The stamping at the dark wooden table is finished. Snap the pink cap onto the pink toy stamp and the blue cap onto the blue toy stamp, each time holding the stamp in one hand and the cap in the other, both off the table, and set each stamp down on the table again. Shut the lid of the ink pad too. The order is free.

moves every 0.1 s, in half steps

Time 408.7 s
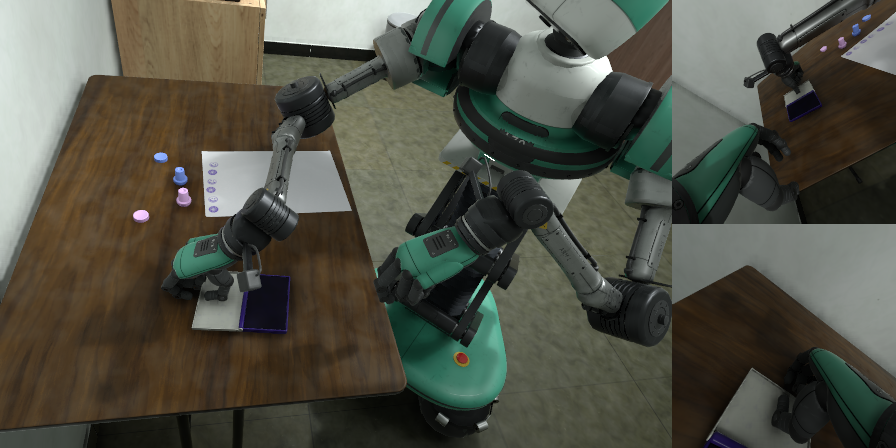C543 R469662368500600499400500498008t517531604i518564608m506544574r490540566l478539560e504618455 L548634362500600500597500523038t515480624i524427625m506427625r490460566l479461560e641634363

Rt501505500i501495498l501500497
R499514502i501495498m500500497r500500497
Rt501504501m500500497r500500497l501500497
Ri500497499m500500497r500500497
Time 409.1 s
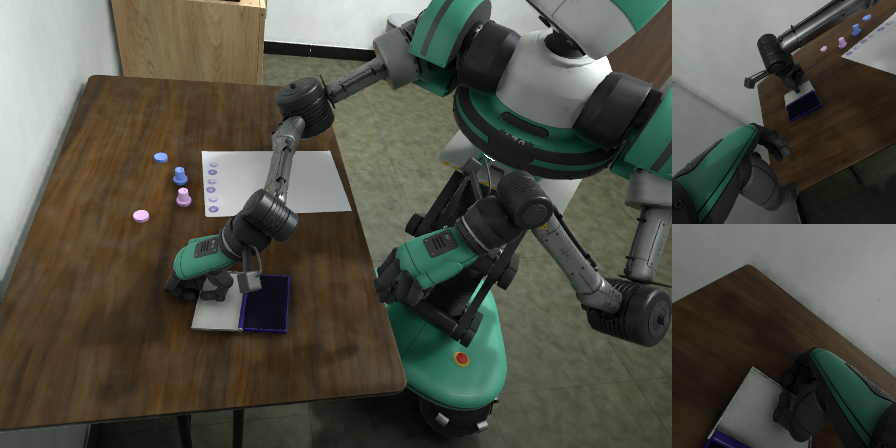C543 R469662368500600500400500498000t517536602i519559605m506544570r490540562l479539556e504618455 L548634362500600500597500523038t515480624i524427625m506427625r490460566l479461560e641634363

Rt501502502m500500497r500500497l501501498
Rt501502501i500498500m500500497r500500497l500500498
Rt501502502i500498501m500500497l500500498
Ri500498501m500500497r500501497l500500498
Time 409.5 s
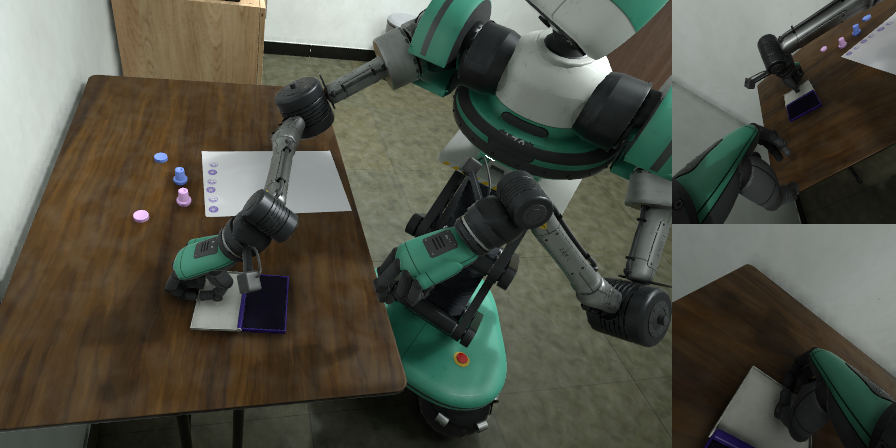C543 R469662368500600500400500498000t517539602i519556605m506544566r490540559l479539553e504618455 L548634362500600500597500523038t515480624i524427625m506427625r490460566l479461560e641634363

Rt500501501i500497500m500500497l500501498
Rt500502501m500501498
Ri500497500r499501499l500501499
R501510503m500501499l500501499
Rr499502499
hold
R501510503
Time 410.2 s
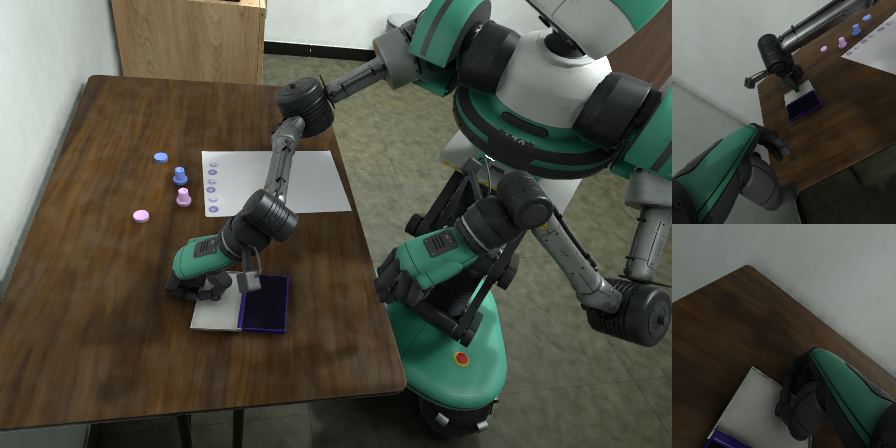C543 R469662368500600500400500498000t518541603i519555606m507545563r490543556l478541551e504618455 L548634362500600500597500523038t515480624i524427625m506427625r490460566l479461560e641634363

R501500503502500501500t501502500i501497499l500501500
R497490501
R474488495501496503500
R446490489500492504500t500503500i500497499
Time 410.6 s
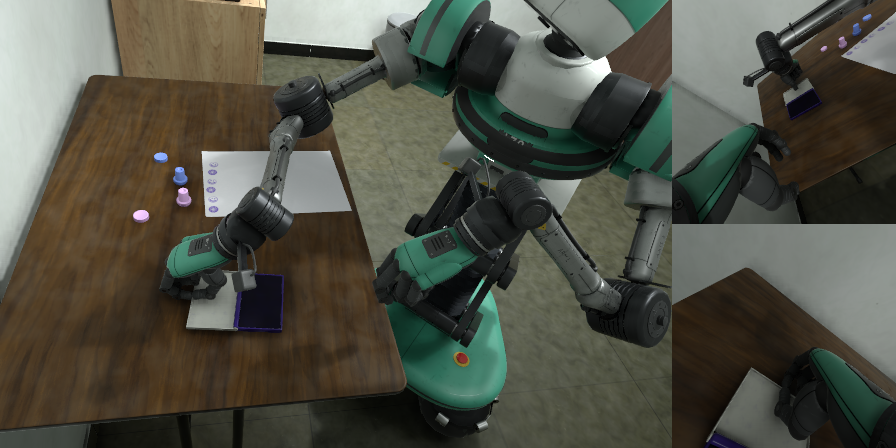C543 R465661368498600501400498496000t518540604i520554606m507545563r490543556l478542551e503618454 L548634362500600500597500523038t515480624i524427625m506427625r490460566l479461560e641634363

R430496485500490504500t500504499e493478486
R425498482498490504500i500496499
R423500481498490505500t501504498
R425498482498488505500t501505498
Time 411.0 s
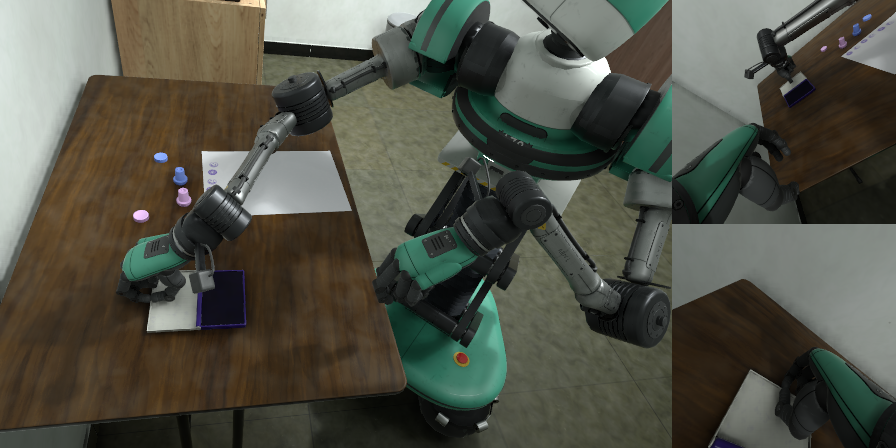C543 R449661364495600500401496489000t518541605i519554607m507545563r490543556l478542551e503613450 L548634362500600500597500523038t515480624i524427625m506427625r490460566l479461560e641634363

R436496487498490504500i501495498
R450494489499492506500
R475488493497496521500i501495497
R496482498493498530500
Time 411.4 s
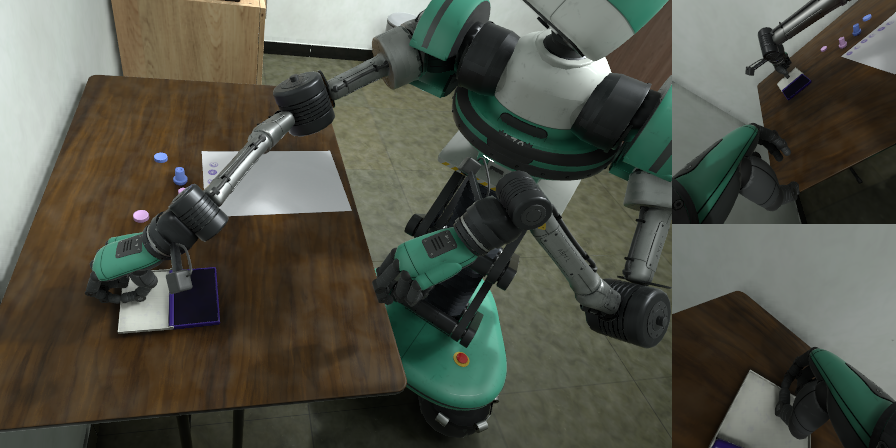C543 R440659362486599499402486484000t518541605i519554608m507545563r490543556l478542551e503611446 L548634361500600500597500523038t515480624i524427625m506427625r490460566l479461560e641634363

R504488500494498524500
R502494501
hold
hold
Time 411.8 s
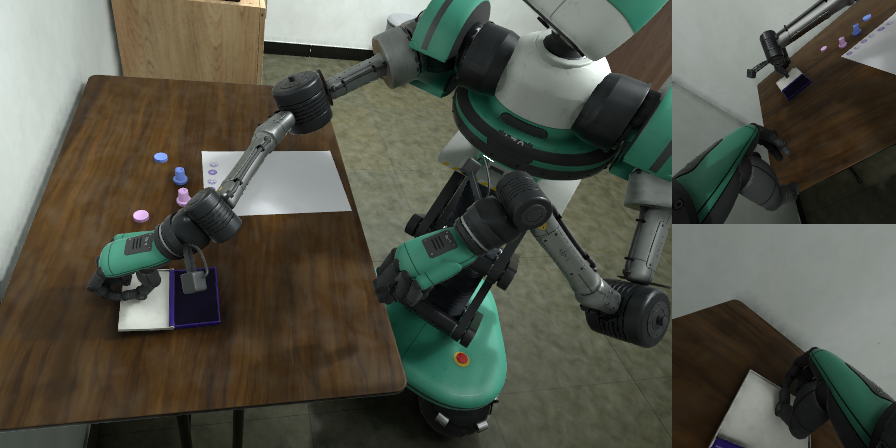C543 R440658362479598497404479484000t517541605i519554607m507545563r490543556l478542551e502613450 L548634362500600500597500523038t515480624i524427625m506427625r490460566l479461560e641634363

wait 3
R499498502
hold
Rt501506497
hold
hold
R504490502498494514500
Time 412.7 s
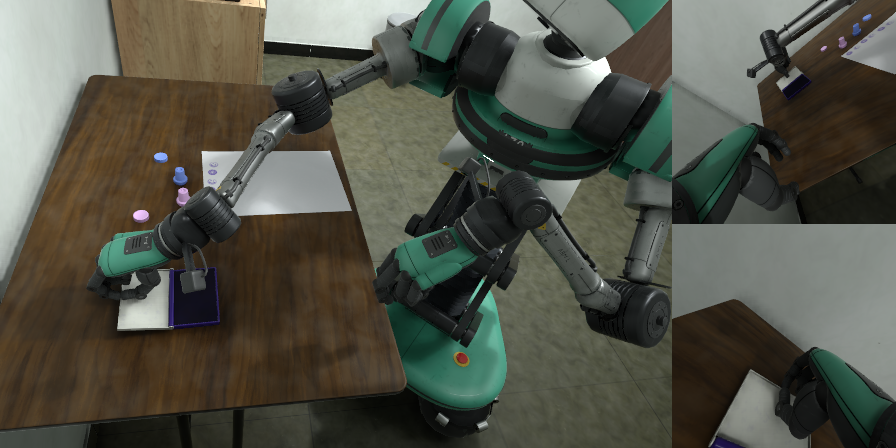C543 R440657362479598497404479484000t517541605i519554608m507545563r490543556l478542551e502613450 L548634362500600500597500523038t515480624i524427625m506427625r490460566l479461560e641634363

R505480502494488528500
R510476502494490534500
R512476503493496536500
R516478503490498537500
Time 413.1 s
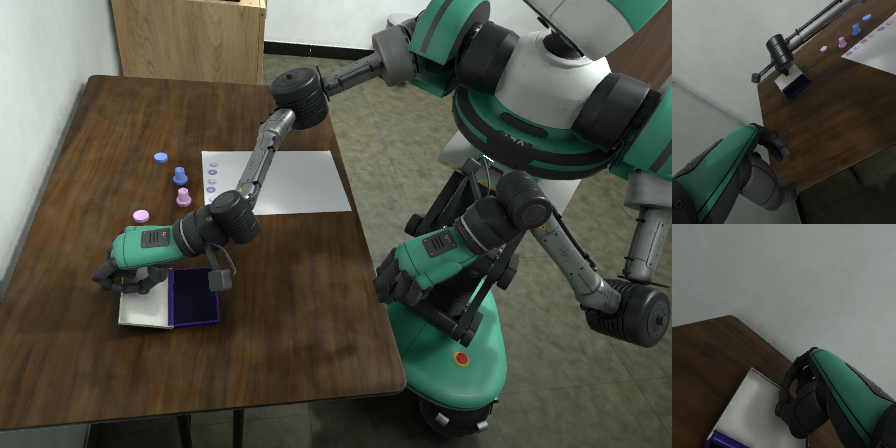C543 R441652363457590491412456480000t518541605i519554608m507545563r490543556l478542551e501615457 L548634362500600500597500523038t515480624i524427625m506427625r490460566l479461560e641634363

R516480503490498537500e499506517
R516480503492500538500e501506512
R518480504491500540500e504510506
R522486505492500538500e504514506
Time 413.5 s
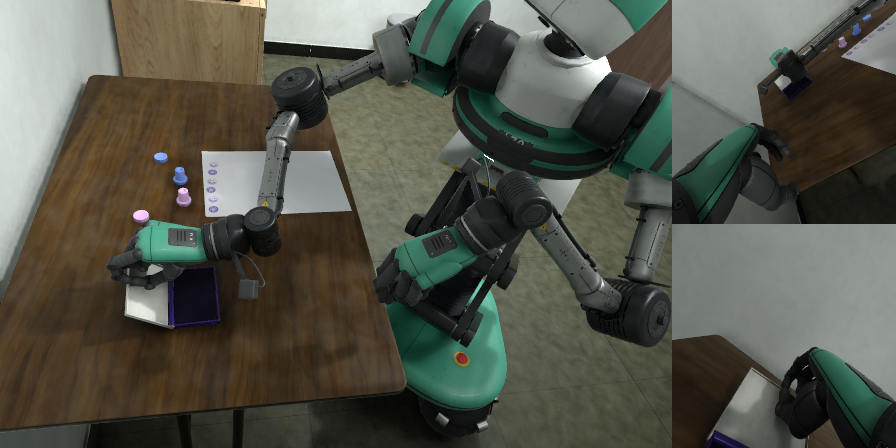C543 R443648363437576486426435483000t518541605i519554608m507545563r490543556l478542551e501617460 L548634362500600500597500523038t515480624i524427625m506427625r490460566l479461560e641634363

R520484504491500535500
R520486504493500532500
R520486504494500524500
R514492502497500512500
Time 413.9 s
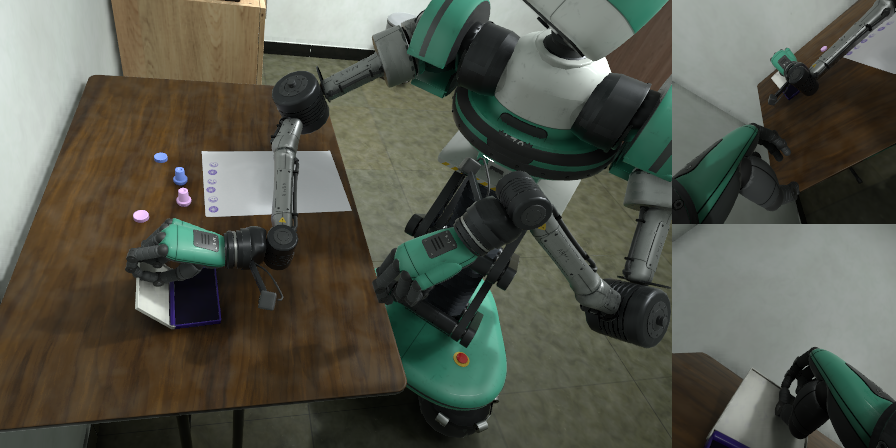C543 R447644364419556482445417487000t518541605i519554608m507545563r490543556l478542551e502619460 L548634362500600500597500523038t515480624i524427625m506427625r490460566l479461560e641634363

hold
hold
R499500502500500500500
hold
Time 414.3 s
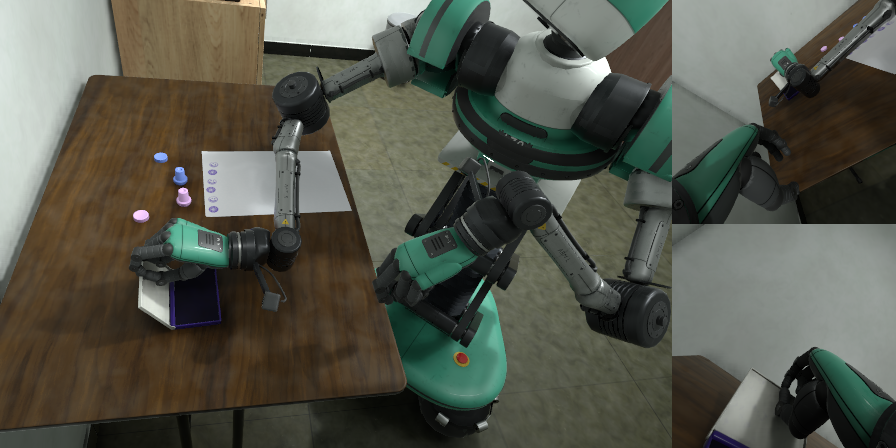C543 R448643364419555481446416488000t518541605i519554608m507545563r490543556l478542551e502619460 L548634362500600500597500523038t515480624i524427625m506427625r490460566l479461560e641634363

hold
R506496501500500504500i501496498
R514492504499500506500t501505497
R520492504t500504498i500497499m500500501
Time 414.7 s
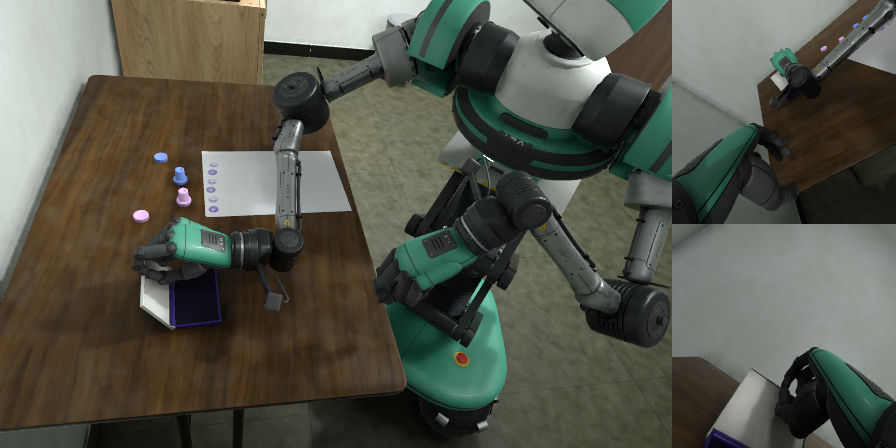C543 R449643364417553481449415488000t518541605i519554608m507545563r490543556l478542551e502619460 L548634362500600500597500523038t515480624i524427625m506427625r490460566l479461560e641634363

R522492505t500503498i500498499r500500501l501499501
R525494507m500500502r500500502l501499502
R525494507t500502498m500499503r500499502
R525498507501500498500t500502499i500499500r500499502l501499502
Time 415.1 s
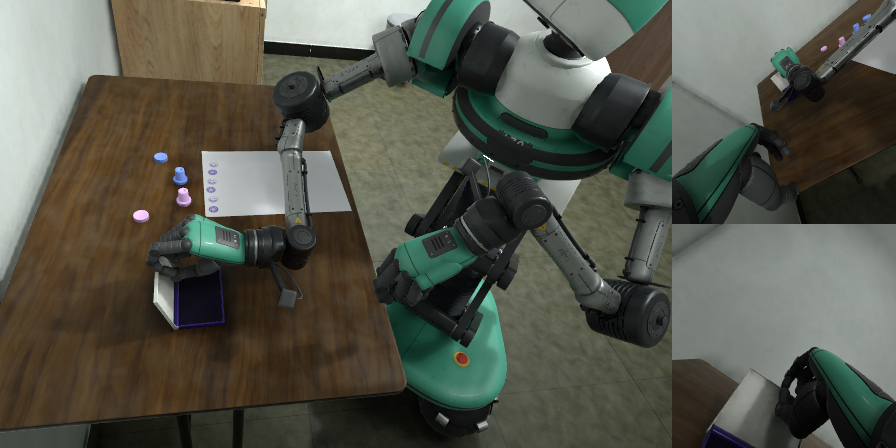C543 R454641366417553481449415488000t518541606i519554608m507544565r490542558l478541552e502620462 L548634362500600500597500523038t515480624i524427625m506427625r490460566l479461560e641634363

R524500506502500496500m500500502
R524502506502500495500m500500502r500500502
R520504504501500494500l500500501
R518504504501500494500t500499500i500497498m500500502r500500501l500500501
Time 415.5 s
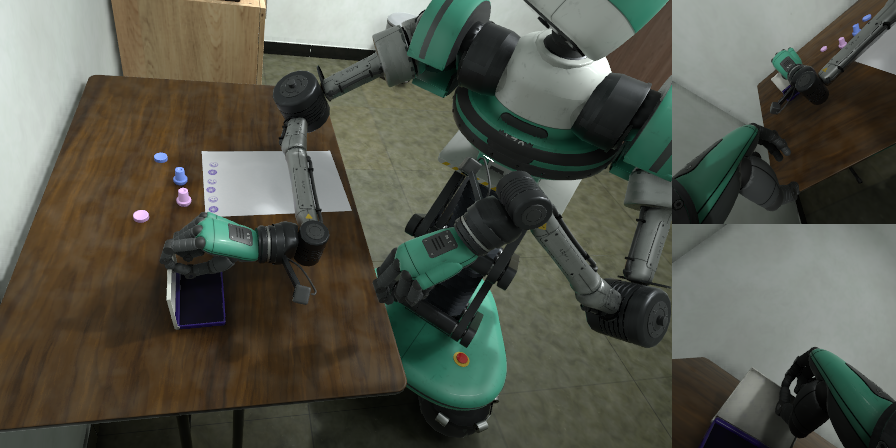C543 R459641367419555481446417488000t518542605i518556609m507544567r490542560l479540554e502620463 L548634362500600500597500523038t515480624i524427625m506427625r490460566l479461560e641634363

R514506504502500495500t500499500i501496498l500500501
R508506501
hold
R500506500501500498500i500497499r500500501
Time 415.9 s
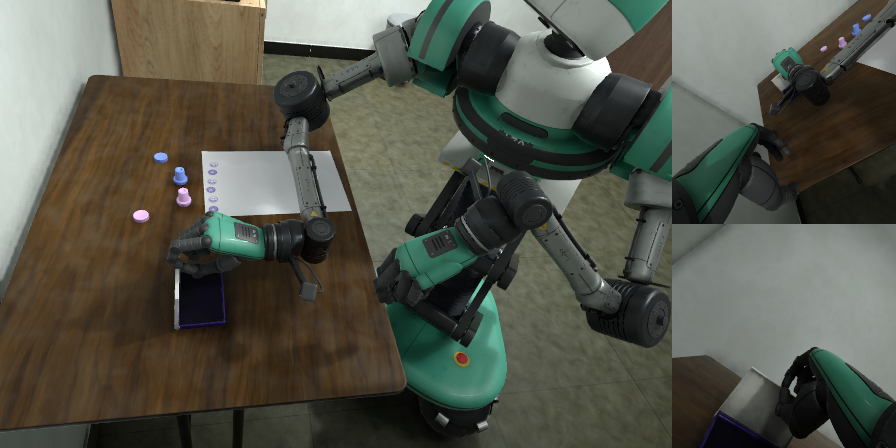C543 R461641367420557482444418487000t517541605i519555608m507544568r490542560l478540555e502620463 L548634362500600500597500523038t515480624i524427625m506427625r490460566l479461560e641634363

hold
hold
R500500500500500500500
hold
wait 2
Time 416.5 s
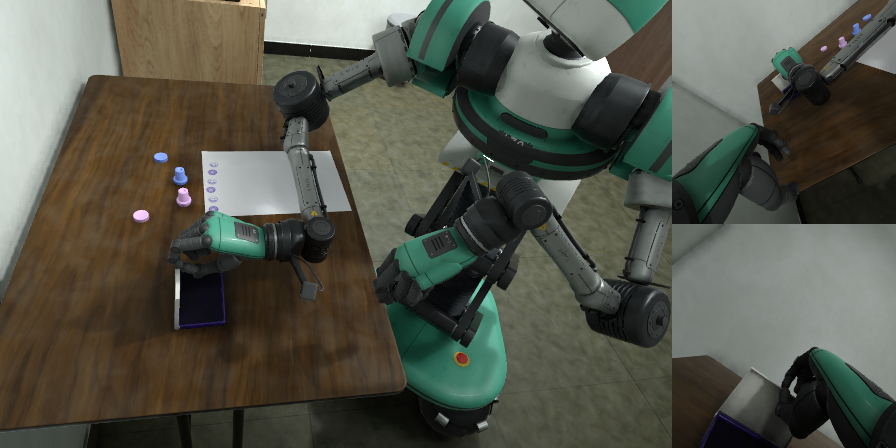C543 R461641367420557481444418487000t517541605i519555608m507544568r490542561l478540555e502620464 L548634362500600500597500523038t515480624i524427625m506427625r490460566l479461560e641634363

hold
R510504502t500501500
R520508504
R522510505
R517512505
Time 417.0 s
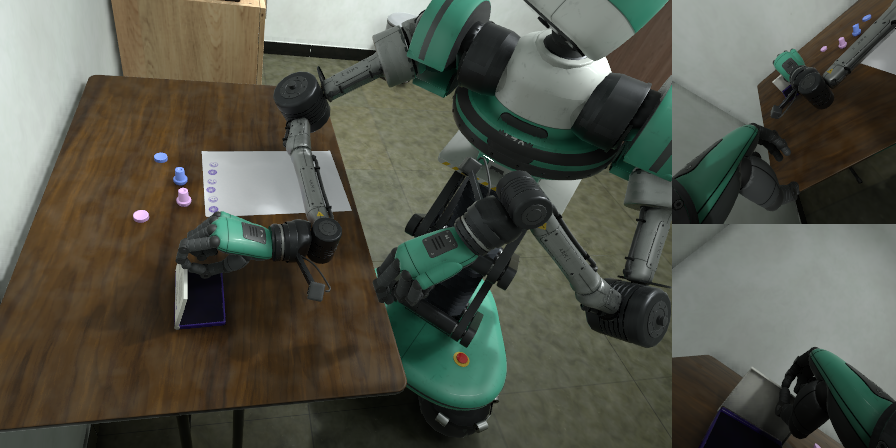C543 R465642368420557481444418487000t517541605i519555608m507544568r490542561l478540555e502621464 L548634362500600500597500523038t515480624i524427625m506427625r490460566l479461560e641634363

Ri500499500
Rt500499500i500501500
R498500499t500496500i499504500m500500502r500500501l500500501
Rt500492501i499507500m500499503r500499503l500500502
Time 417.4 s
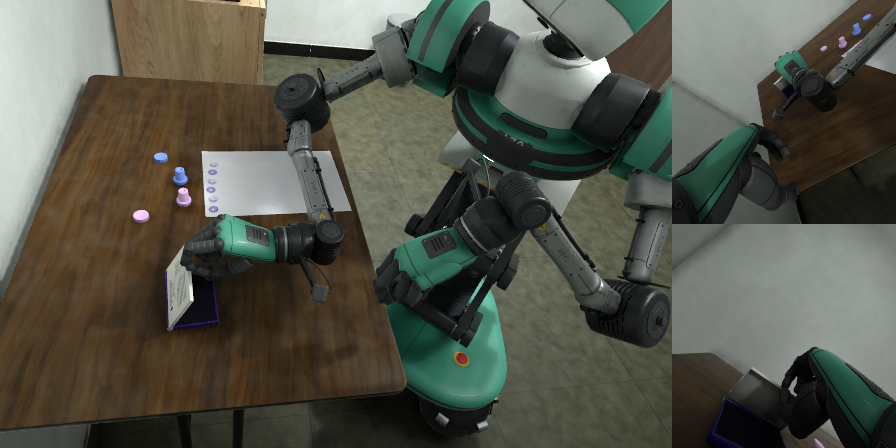C543 R465643368420558482444418487000t517540605i519556608m507544569r490542561l478540555e503622464 L548634362500600500597500523038t515480624i524427625m506427625r490460566l479461560e641634363

Rt500493501m500499503
Rt500495501m500500502r500499503l500500502
Rm500500502
R498500499501500498500t500497500i500502500m500500502
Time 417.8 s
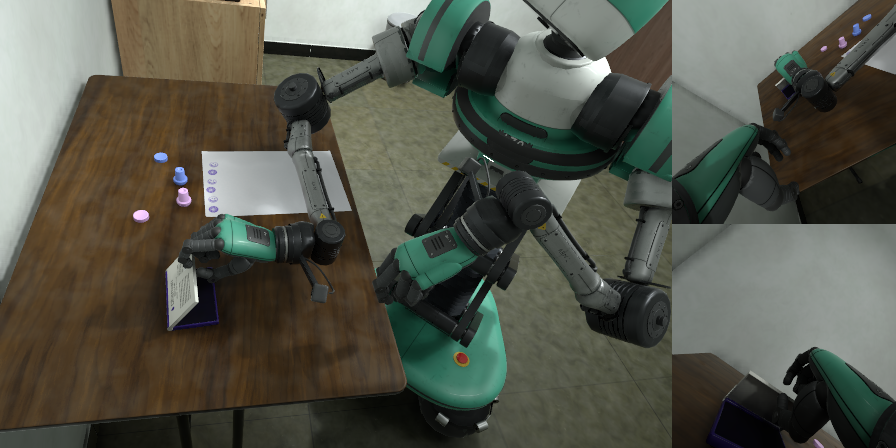C543 R466643368420557482444418487004t517533606i518562608m507543572r490540565l478540558e503622464 L548634362500600500597500523038t515480624i524427625m506427625r490460566l479461560e641634363

R485500495505500485500t500496500i500503500r500500501l501500501
R468500493507500468500t500497500
R470502493508500462500t500495501i499504500l501499501
R480504496509500460500t500497500
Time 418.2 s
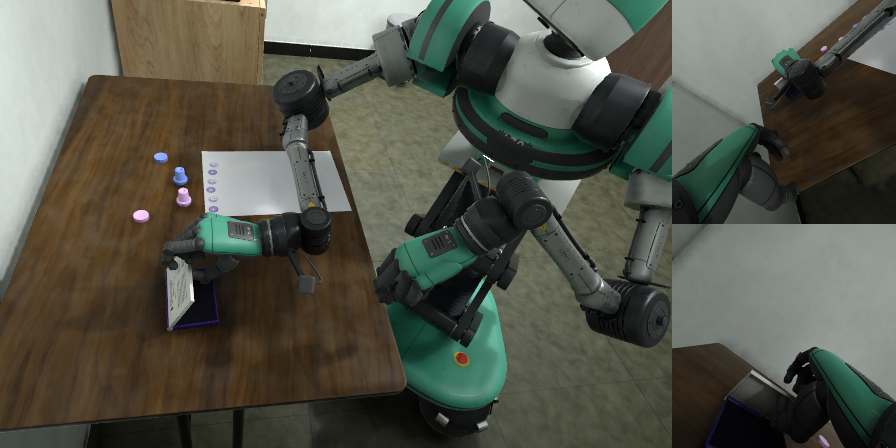C543 R461644367432572484430430484011t517529606i518565608m507543574r490540566l479540559e501620464 L548634362500600500597500523038t515480624i524427625m506427625r490460566l479461560e641634363

R488506497509500460500t499495501i499505500
R489504500509500460500t500498500i500502500
R494506499509500460500t500496500i500504500e492482494
R498508499509500465500
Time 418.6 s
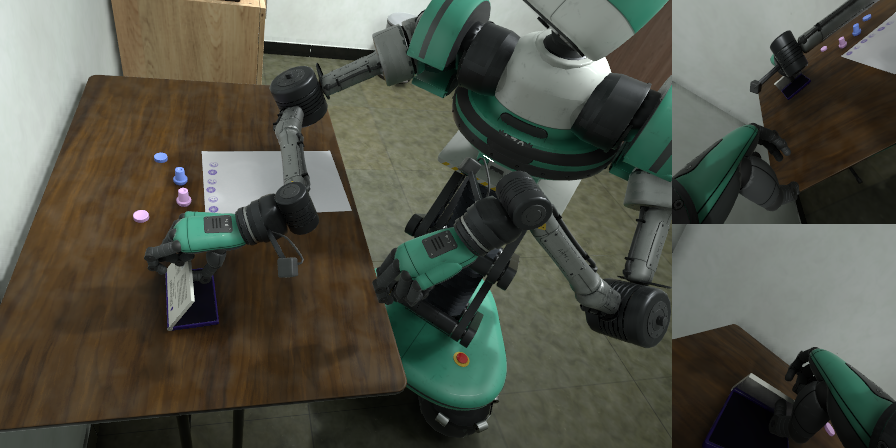C543 R460646367456589489413455480017t517524607i517570608m507543574r490540566l479539559e500617463 L548634362500600500597500523038t515480624i524427625m506427625r490460566l479461560e641634363

R512508503506500476500
R524506506
R529508508500500500500
R529510508500500504500
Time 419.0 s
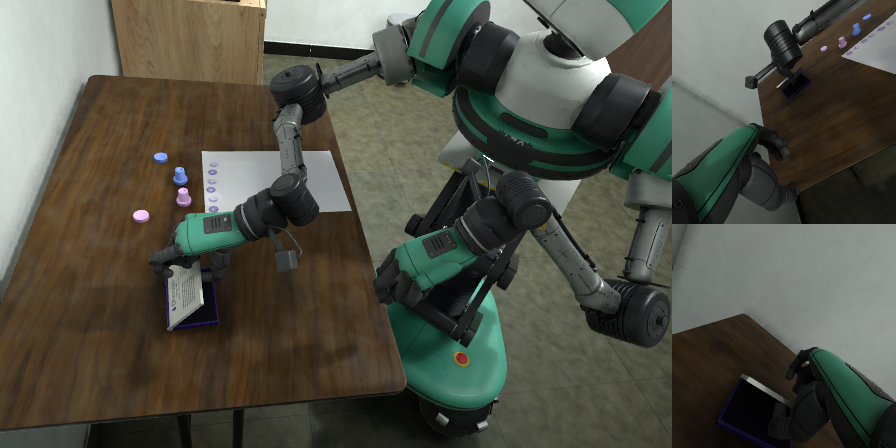C543 R463648368465593492409464479020t517522607i517572608m507543574r490540566l479539559e500617463 L548634362500600500597500523038t515480624i524427625m506427625r490460566l479461560e641634363

R527516508
R525518507
R524520506
R522520505
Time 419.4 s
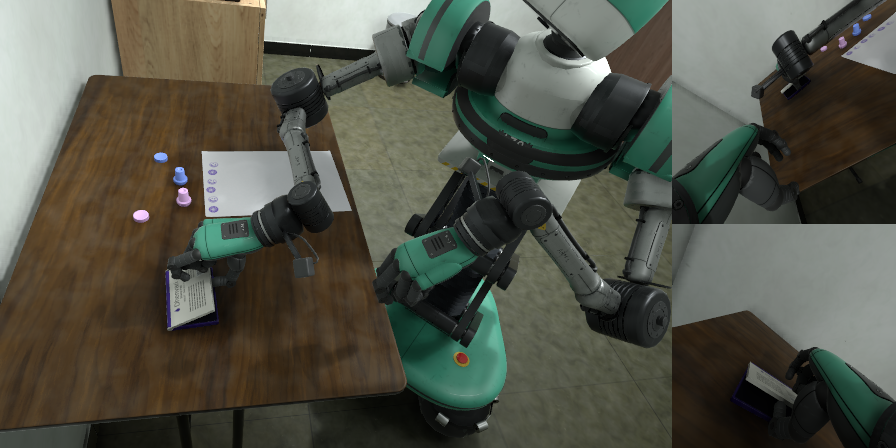C543 R469652369464593492410463479020t517522607i517572608m507543574r490540566l479539559e501619464 L548634362500600500597500523038t515480624i524427625m506427625r490460566l479461560e641634363

R520520504501500492500
R520520504503500484500
R522516505505500474500
R522512505508500466500
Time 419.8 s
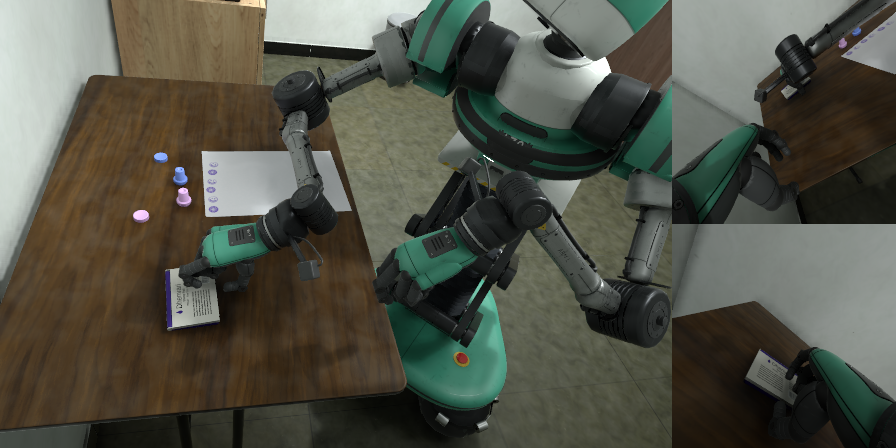C543 R474656370474596494406473478020t517522607i517572608m507543574r490540566l479539559e502621465 L548634362500600500597500523038t515480624i524427625m506427625r490460566l479461560e641634363

R518510504510500463500
R514510504508500466500
R508512501505500478500
R504514502e498496499
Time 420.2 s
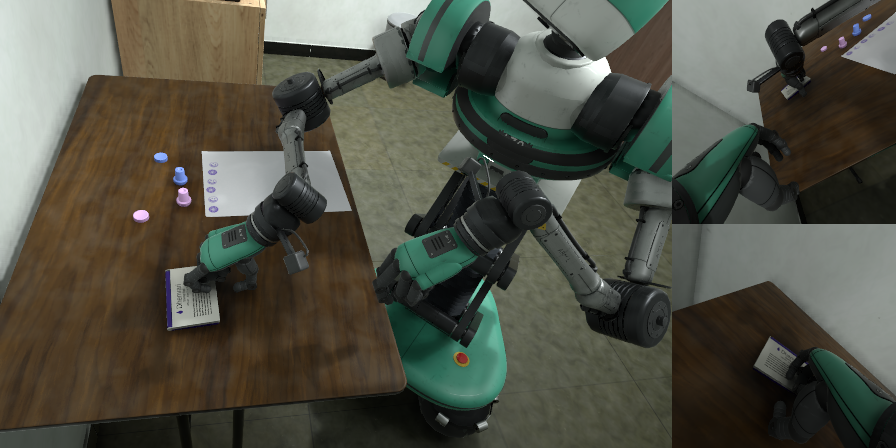C543 R478658371496600499403496477020t517522607i517572607m507543574r490540566l479539559e502620463 L548634362500600500597500523038t515480624i524427625m506427625r490460566l479461560e641634363

R502520501
R499520502i499499501
R502520501
hold
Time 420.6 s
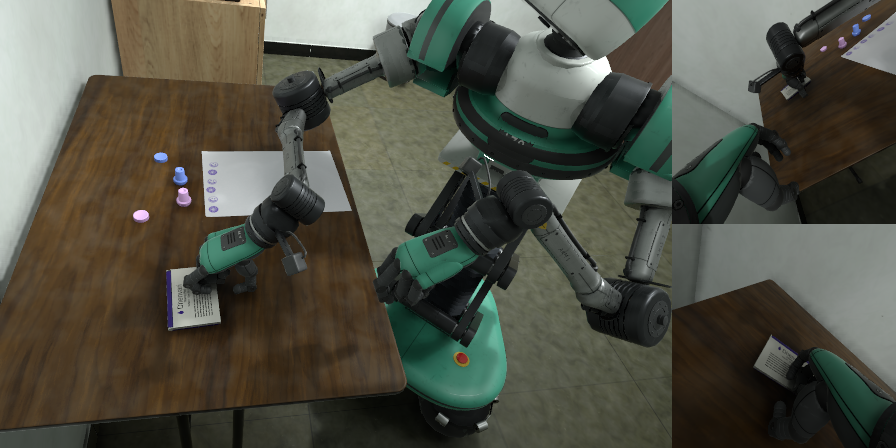C543 R478659371496600498403496477020t517522607i517571605m507543574r490540566l479539559e502620463 L548634362500600500597500523038t515480624i524427625m506427625r490460566l479461560e641634363

hold
R504514502i499501504 L498498499
R504502502e518512499 L498486499e501486503
R504480502501500498500i499502505e538512497 L500466500e504466506
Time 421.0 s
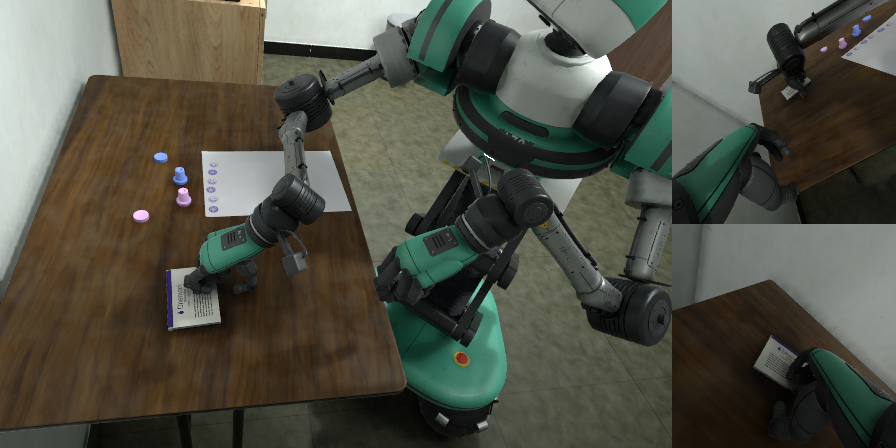C543 R478659371497600499403496477020t517522607i517571608m507543574r490540566l479539559e503621463 L548632362500600500597500523038t515480624i524427625m506427625r490460566l479461560e641633363

R502460501500500500500e548500495 L500448500497500501500e507446510
R499446502i499500500e550490491 L501446503e506442511
R502450501i500499498e550488489 L501450503500500500500e506444511
R502462501e550486489 L500462500e508450512
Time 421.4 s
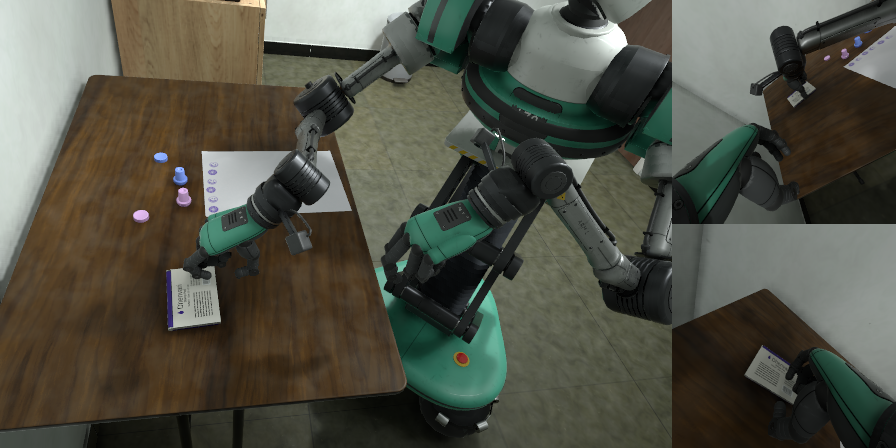C543 R478648371497600498403496477021t517522607i517572609m507543574r490540566l479539559e513620461 L548621362500600499597501523038t515480624i524427625m506427625r490460566l479461560e641622365

R500480500e550486489 L499478497e513456514
R500498500502500501500e543502490 L501496498
Re523510492
L500506500503500499500
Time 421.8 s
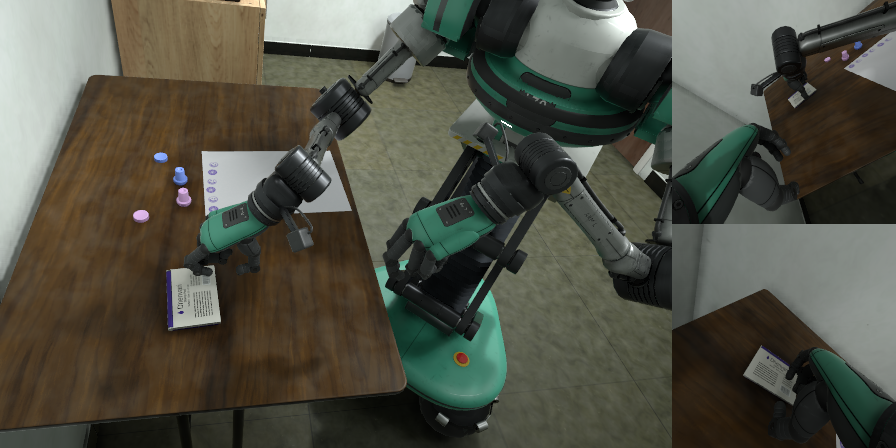C543 R478647371497600500403497477020t517522607i517572608m507543574r490540566l479539559e521619460 L548620362500600499597500523038t515480624i524427625m506427625r490460566l479461560e644616367

R498496499500500500500
L500496500500500500500
R497496507i500499500
R487496531500496500500t500503499i501497499r500500499 L502498501
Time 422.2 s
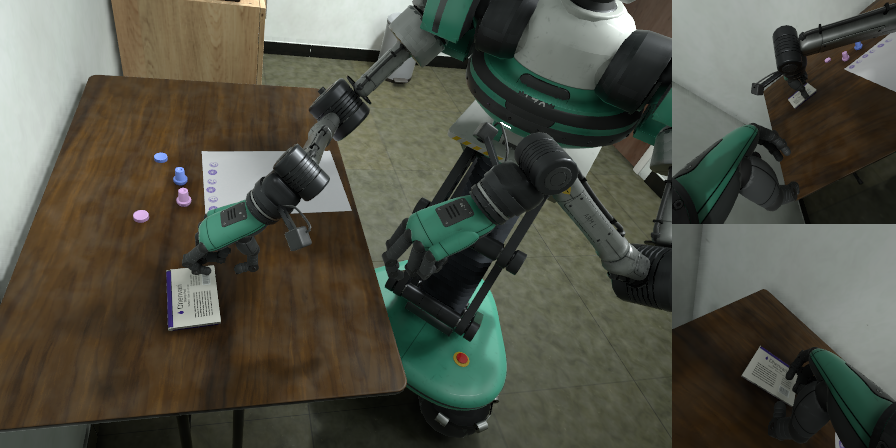C543 R477647372497600500403497477020t517522607i517571608m507543574r490540566l479539559e521619460 L548620362500600500597500523038t515480624i524427625m506427625r490460566l479461560e643616366

R472496560500492500500t499501500i500499500r501500500
R461498581499488497500t500503499i501497499r500500499
R457498590499486497500t500501500i500501500r500500501
R455496594501488498500t500500501i500501500r499500500
